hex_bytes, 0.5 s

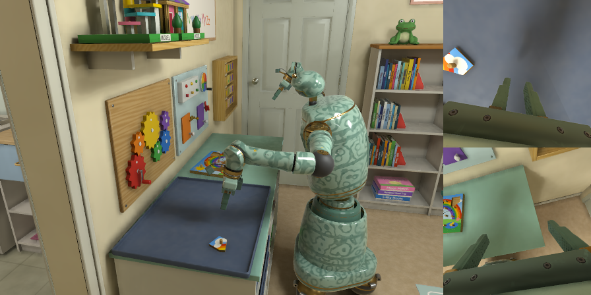R 334 388 1992, -54 83 14, 25 0 97, 110. L 2 604 1035, -23 97 2, 6 0 100, 26. Base. Camera 686, 0 34 94, 100 1 0

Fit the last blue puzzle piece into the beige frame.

8008008008008008000007672678297918889C2C2D800800800
